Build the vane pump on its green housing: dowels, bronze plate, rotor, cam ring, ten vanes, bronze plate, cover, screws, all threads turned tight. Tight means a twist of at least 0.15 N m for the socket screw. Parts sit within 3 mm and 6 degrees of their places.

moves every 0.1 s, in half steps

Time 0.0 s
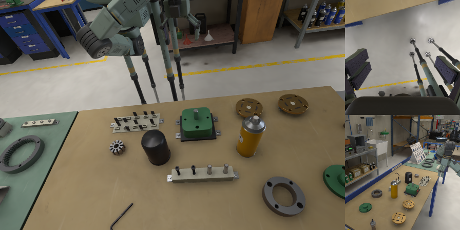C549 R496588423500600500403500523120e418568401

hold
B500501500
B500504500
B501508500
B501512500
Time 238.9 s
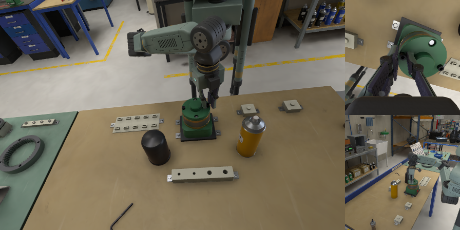C549 R514616356500600501408500461016e454585416

R499500498500446500500e501496502
R500500500500474500500
R500500500500518500500
R500500500500556500500
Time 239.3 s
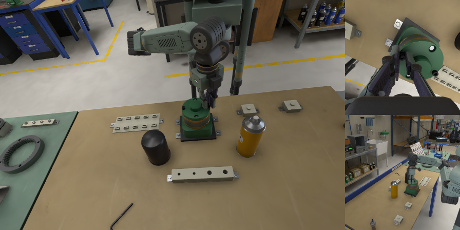C549 R514616356500600501410500456011e454584417

R500500500500586500497e510452528
R501500502500600500500
R501500502498604501500e511460526
R501500502500606500500e510476513
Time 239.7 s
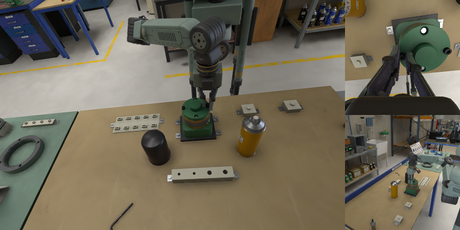C549 R514617356500600500403500523011e456575422

R503500501500606500500e503494503
R503500501500606500500e500504496
R503500501500606500500e502498499
R503500501500602500500e499500498
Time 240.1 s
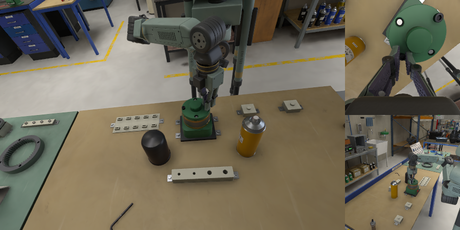C549 R514617356500600500445500583011e456574423

R503500501500594500500e502498499
R503500501500580500506e498508495
R503500501500554500500e498508495
R502500499500526500500
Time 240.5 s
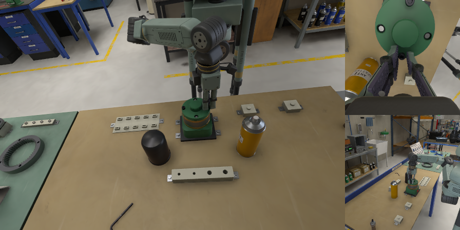C549 R515617356500600500491500600017e456574422

R499498498500482500500
R500498500500442500500
R500500500500412500500
R498502501500398500500e491536480
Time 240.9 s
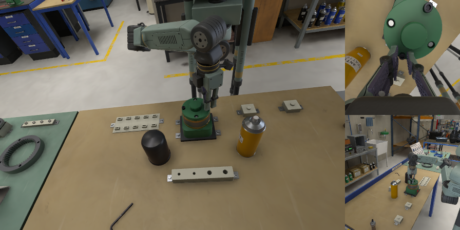C549 R514616356500600500450500587017e454580419

R499500498500390500500e496522486
R500500500500390500500e502502495
R499500498502390499500e503494501
R500500500500392500500e502498499
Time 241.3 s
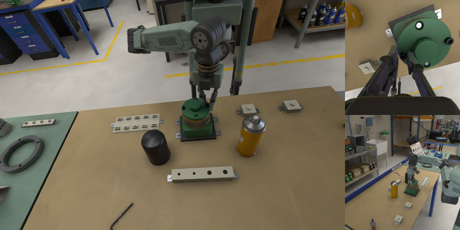C549 R514616356500600500403500526017e454582418

R497500499500392500500e500500500
R500500500500394500491e498512490
R499500498500402500500
R501502497500420500500
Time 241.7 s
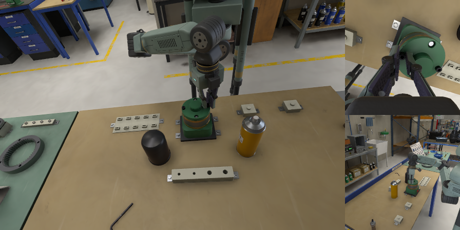C549 R514616356500600500410500456011e453585416

R502502499500452500500
R502502499500482500500
hold
hold
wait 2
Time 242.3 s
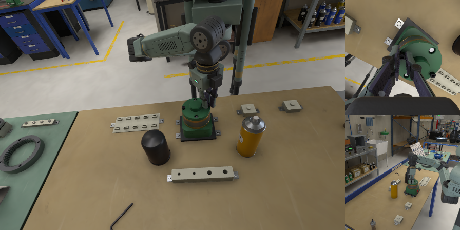C549 R514616356500600500418500443011e453589413

R502502499500532500500e502478514
R502502499500564500500
R502502499500590500500
R502502499500600500500
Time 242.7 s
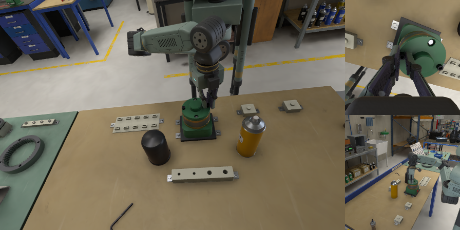C549 R514616356500600501403500477011e454583417

R503502501500606500500e514442537
R503502501500608500500e515446535
R503500501500608500500e510470518
R503500501500606500500e500500500
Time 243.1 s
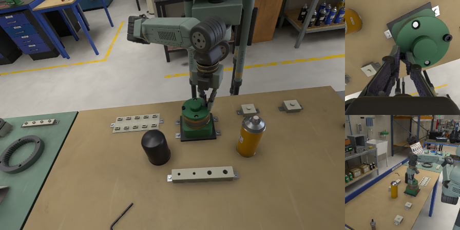C549 R514616356500600501413500550011e456573423

R503500501500606500500e500500500
R503500501500606500500e501498502
R503500501500594500500e499502498
R502500499500576500506e498506495
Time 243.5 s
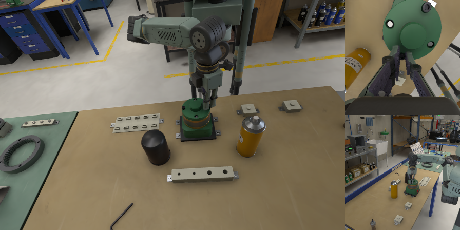C549 R514616356500600500467500594011e456574423

R500500500501554502500
R500500500501526502500
R500500500500484500500
R500500500499446498500
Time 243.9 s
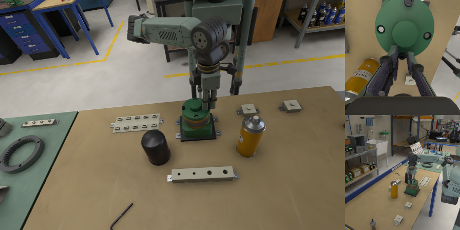C549 R514616356500600501486499599017e456574422

R500500500500416500500
R500500500500400500500e490546472
R500502500500396500500e495526485
R498500501500394500500e498508496
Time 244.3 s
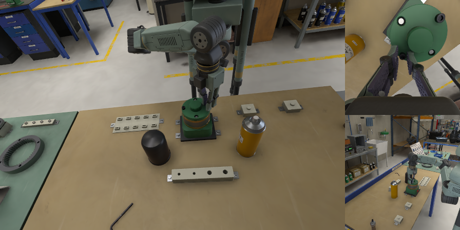C549 R514617356500600500428500570017e454582418

R498500501500396500500e500504496
R499500498500392500500e500498500
R498502496500392500500e501502497
R499500498500398500500e501500497
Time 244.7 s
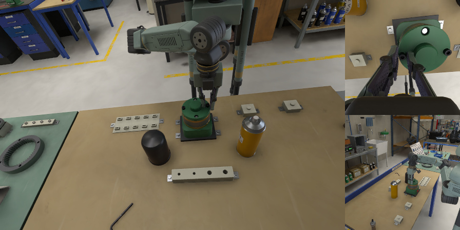C549 R514616356500600500400500502017e454582417

R500500500500406500500e499512492
R500500500500422500492
R499500498500446500500
R498500496500474500500
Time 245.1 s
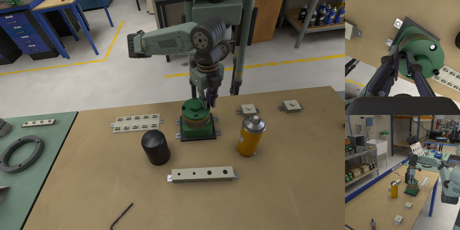C549 R514616356500600500414500449012e453586415

R501500497500518500500
R502500499500558500500
R502500499500588500497e508452529
R502500499500602500497
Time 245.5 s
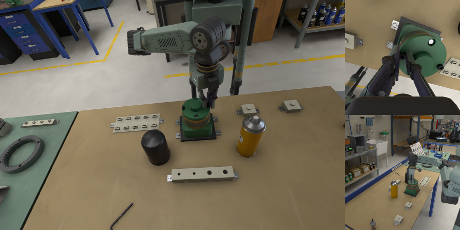C549 R514616356500600501402500478011e454582418

R502500499498610501497
R502500499498610501497e509468520
R502500499500610500497e506480513
R500500500500608500497e502492505
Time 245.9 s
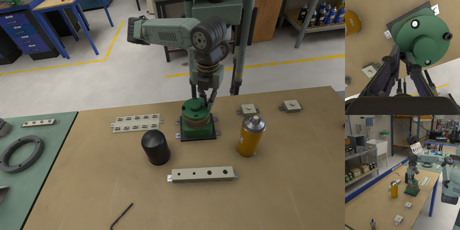C549 R514617356500600501415500553011e456574422

R500500500500610500500e500502500
R500500500498608501506e502496504
R500500500498598501500e500500500
R500500500500580500500
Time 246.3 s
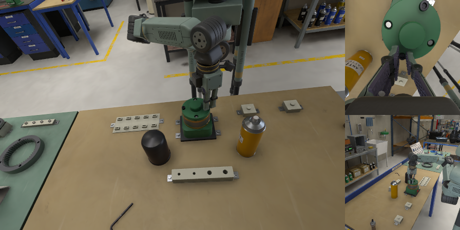C549 R514616356500600500473500596016e456573423

R500500500500548500500
R500500500500518500500
hold
R500500500
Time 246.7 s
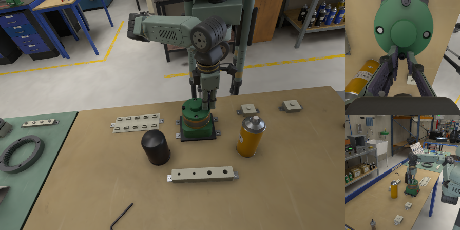C549 R514617356500600500495500600017e457572424

hold
hold
hold
R500500500500470500500
R500500500500438500500
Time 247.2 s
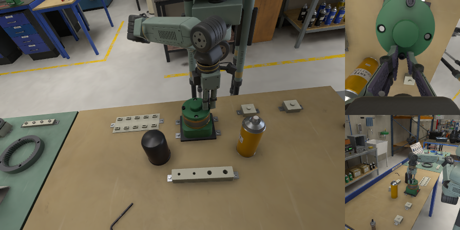C549 R514616356500600500481500598017e456573423

R500500500500412500500
R499500498500400500500
R499500498500394500500e494530481
R500500500500396500500e499510492
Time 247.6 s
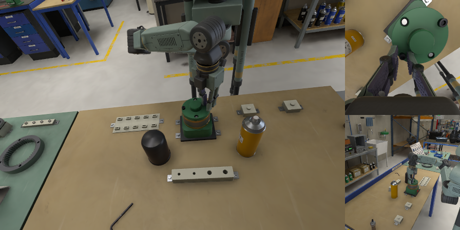C549 R514616356500600500422500563017e454582418

R500500500501394502500e501500497
R500502500500394500500e502498499
R497502497500396500500e498508496
R497500499500396500500e498510495
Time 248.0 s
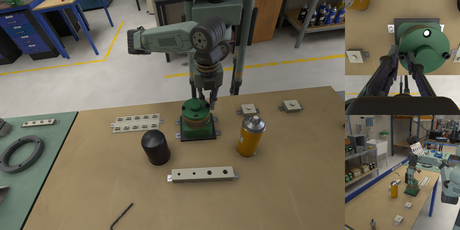C549 R514616356500600500400500492017e454583417

R499500498500406500500e500504496
R499500498500422500492
R499500498500446500500
hold
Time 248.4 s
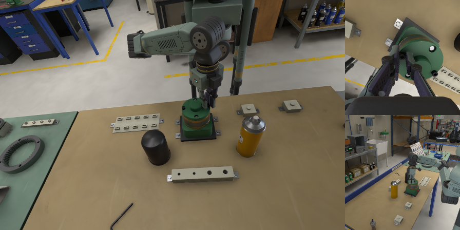C549 R514616356500600500415500447012e453586415

R502500499500518500500
R502500499500556500500e506466519
R500500500500584500497
R500500500500598500497
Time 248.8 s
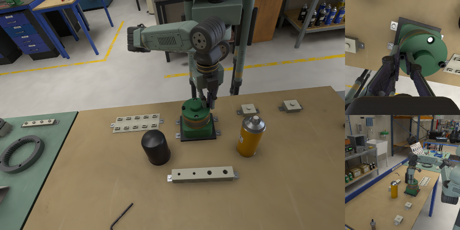C549 R514617356500600500401500487011e454581418

R500500500500606500500
R500500500500604500500e511466519
R500500500501606502500e507478512
R502500499501604502500e503492503
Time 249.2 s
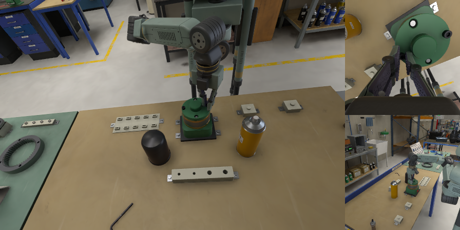C549 R514617356500600501418500557011e456574423

R502500499499608503500e498504496
R500500500498606501500e501498502
R500500500500594500500e500500500
R500500500500578500506e502494504
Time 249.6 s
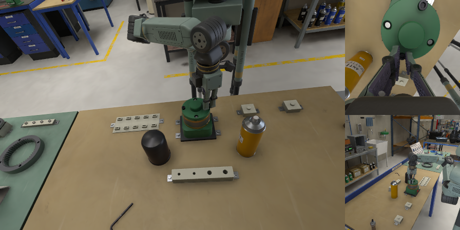C549 R514617356500600501474499597011e456573423

R500498500500554500500e500498500
R501498502500526500500e498506496
R500500500500482500500
R500502500500442500500
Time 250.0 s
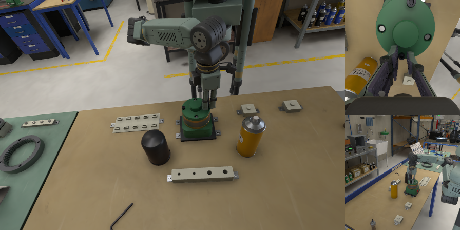C549 R514616356500600500480500598017e456575422

R500500500500414500500
R500500500500400500500e490546472
R499500498500392500500e496518486
R499500498500392500500e498506496
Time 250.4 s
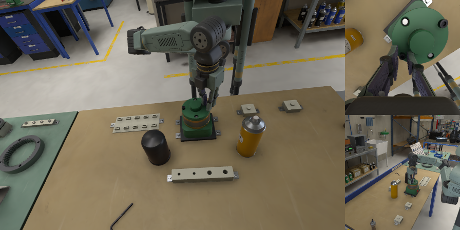C549 R514616356500600500420500561017e454583417

R500500500500392500500e501496502
R499502498500390500500e502494504
R499500498500392500500e501500497
R500500500500394500491e498520486
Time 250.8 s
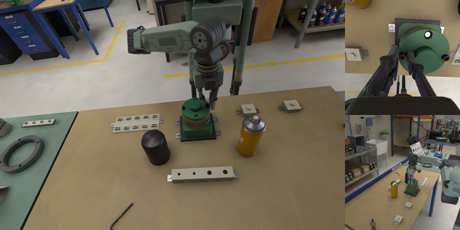C549 R514616356500600500401500488017e454582417

R500500500500406500500e499512492
R499500498500420500500e501506493
R502500499500452500500
R502500499500482500500
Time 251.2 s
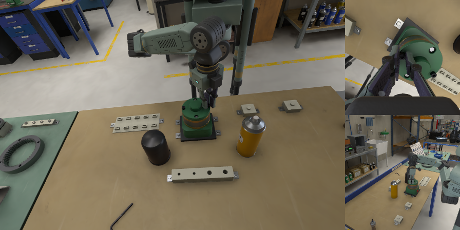C549 R514617356500600500417500444011e453585416

hold
hold
R502500499500530500500
R502500499500562500500
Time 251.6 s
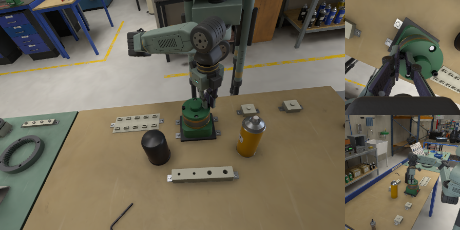C549 R514617356500600500411500455011e454584416

R501500502500588500500e509452531
R501500502500600500500
R501500502500606500500
R501500502500608500500e510472518
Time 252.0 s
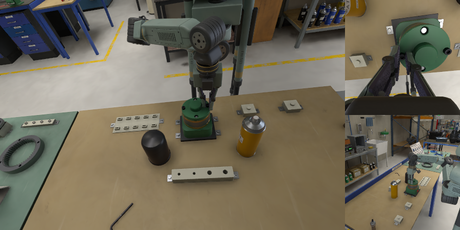C549 R514617356500600500403500523011e456575422

R501500502500608500500e501498502
R501500502500606500500e500500500
R503498501500604500500e501496502
R503498501501604502500e498506495
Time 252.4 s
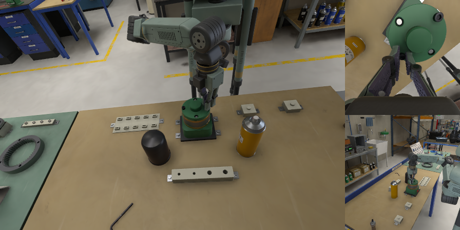C549 R514617356500600500445500583011e456573423

R501498502500594500500
R501498502500580500506e502494504
R501498502500552500500
R500500500500524500500
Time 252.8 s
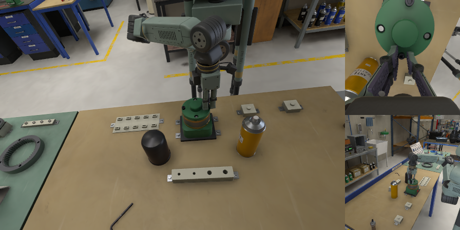C549 R514616356500600500490500600017e456573423

R499500498500484500500
R500500500500444500500
R500500500500416500500
R500500500500400500500
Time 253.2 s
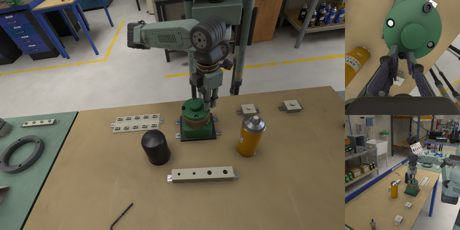C549 R514616356500600500450500587017e455578420

R499500498500396500500e496528480
R499500498500394500500e499512492
R500500500500394500500e501500497
R499500498500396500500e502498499
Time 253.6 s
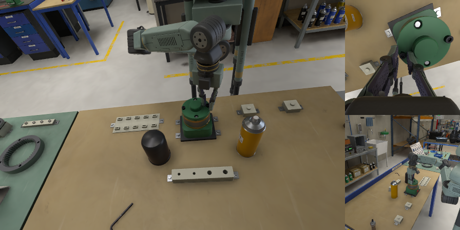C549 R514616356500600500404500529017e454583417

R498502496500396500500e500504496
R499502498500396500500e499508494
R500500500500406500500e499506494
R500500500501424502492
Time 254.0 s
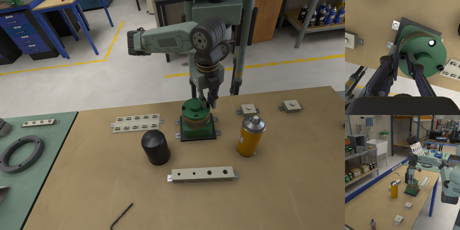C549 R514616356500600500408500462016e454584417

R500500500500448500500
R499500498500474500500
R500500500500516500500e501488508
R500500500500558500500
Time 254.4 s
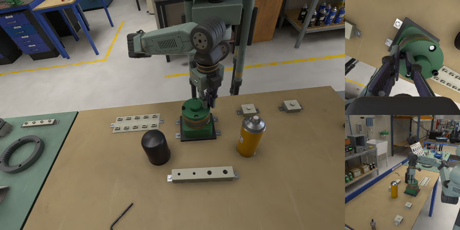C549 R514616356500600500410500456011e453585415

R500500500500588500497
R500500500500602500497e513444536
R501500502498608501500
R501500502498610501500e511466521
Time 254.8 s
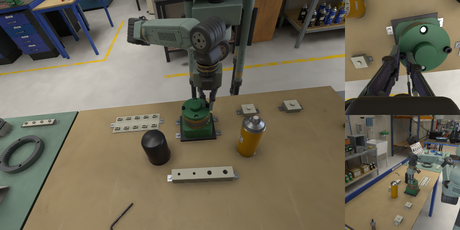C549 R514617356500600500403500526011e456575422

R500500500500610500500e503492503
R500500500500610500500e500502496
R502500499500608500500e499500498
R503500501500606500506e503492503
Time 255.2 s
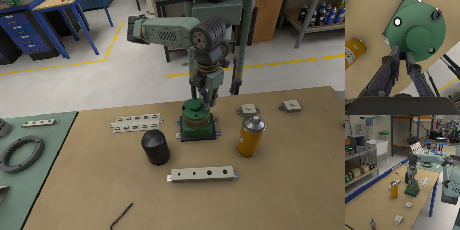C549 R514617356500600500450500587011e456574423

R501500502500596500500e500500500
R500500500500578500500e499504498
R500500500500548500500
R500500500500518500500
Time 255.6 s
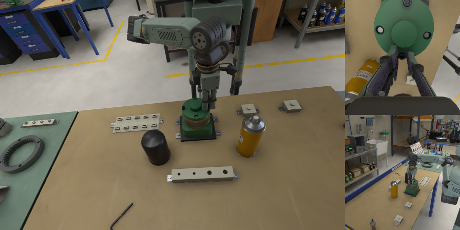C549 R514617356500600500494500600017e456573423

hold
R500500500500500500500
R500500500500496500500
R500500500500470500500
R500500500500440500500
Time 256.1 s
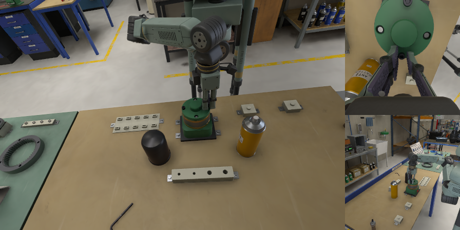C549 R514616356500600500487500599017e456574422

R499500498500414500500
R499500498500400500500e489546470
R497500499500394500500e495526483
R498500501500394500500e500504496
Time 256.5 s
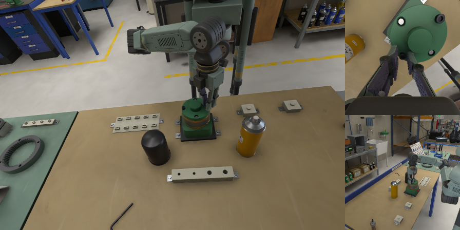C549 R514616356500600500428500569017e454583417

R500500500500396500500e503496501
R499500498500394500500e503494501
R497500497500394500500e503496501
R497500499500396500500e500504496
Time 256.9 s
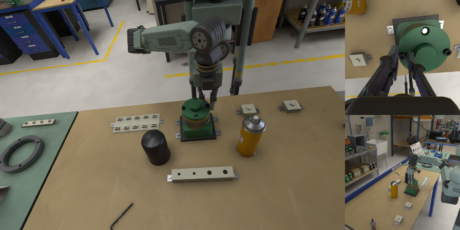C549 R514616356500600500400500501017e454582418

R500500500500408500500
R499500498500422500491
R499502498500446500500e497524484
R500500500500502500500
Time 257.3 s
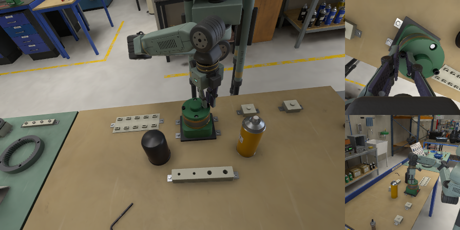C549 R514616357500600501414500449012e453587415

R502500499
hold
hold
R502500499500502500504
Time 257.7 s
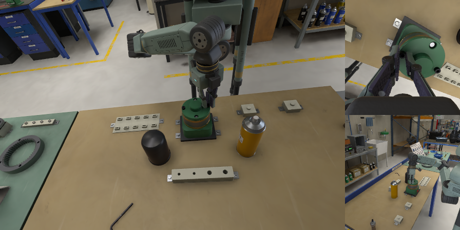C549 R514616357500600501410501457011e453585416

R502500499500502500490
hold
hold
R502500499499506498500
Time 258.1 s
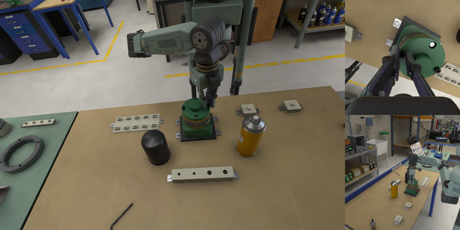C549 R514616357500600501410500457011e453585416

R502500499497516499500
R502500499497524499500
R502500499498526501500
R502500499500524500500
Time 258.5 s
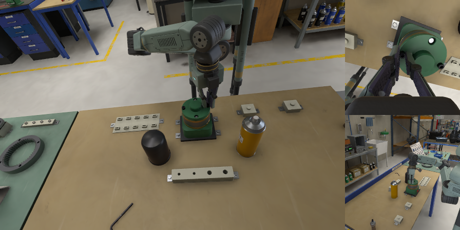C549 R514616357500600500404500472011e453584417

R502500499500522500500
R502500499500514500500
hold
R499500498499502498500
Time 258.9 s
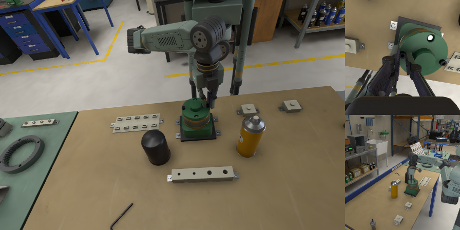C549 R514616357500600500402500480011e454582418

hold
R499500498500502500500
R502500499500522500500
R502500499500550500500
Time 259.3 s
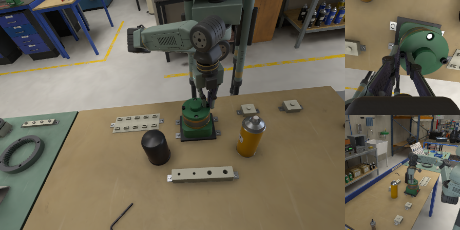C549 R514616357500600500401500490011e454582418

R499500498500578500500
R499500498500596500500
R499500498500604500500e509468520
R497502499500604500500e506482513
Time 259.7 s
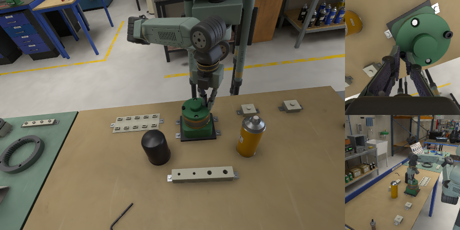C549 R515616357501600500416500554011e456574423

R497502499500606500500e502494505
R497502499500606500500e497506499
R497502499500600500500e500498504
R496502502500586500510e500502500
